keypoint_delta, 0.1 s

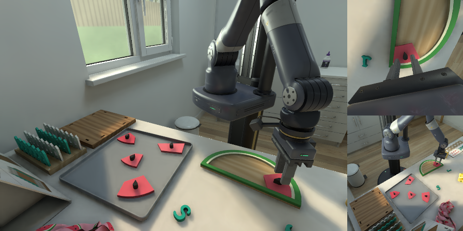R 278 360 357, 1 100 -1, 13 1 99, 30. Base. Camera 1209, -2 44 90, 100 4 0

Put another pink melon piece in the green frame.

R471474501508500499488500500 B500500500
